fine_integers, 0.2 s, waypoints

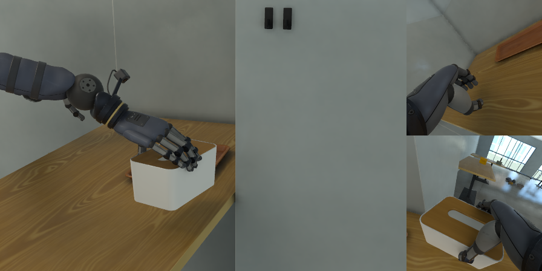R 466 -685 885, 40 6 -91, 59 -78 21, 96, tips 16 -14 121, 21 113 120, 4 110 123, -13 110 119, -28 109 99. L 447 -62 844, 41 -14 -90, -86 26 -44, 34, tips 15 -22 124, 21 -71 125, 4 -71 125, -13 -72 122, -28 -73 110. Camera 66 -1748 1291, 39 87 -30, 91 -41 -2
46614,-68535,88507,28218,10148,6239,9600,1634,-1426,12053,2111,11314,11980,402,10975,12348,-1303,10982,11916,-2841,10911,9899,44670,-6160,84411,-16855,22780,-5336,3380,1503,-2223,12401,2107,-7120,12503,438,-7084,12503,-1262,-7197,12192,-2760,-7340,10953

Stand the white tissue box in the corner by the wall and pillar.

49866,-64281,88516,28125,10523,6311,9539,1112,-117,12352,2109,9636,12471,546,9920,12442,-1250,10419,12075,-2833,10831,9985,44656,-6156,84422,-16852,22787,-5345,3380,1506,-2199,12392,2095,-7071,12501,435,-7091,12500,-1259,-7204,12189,-2755,-7358,10953
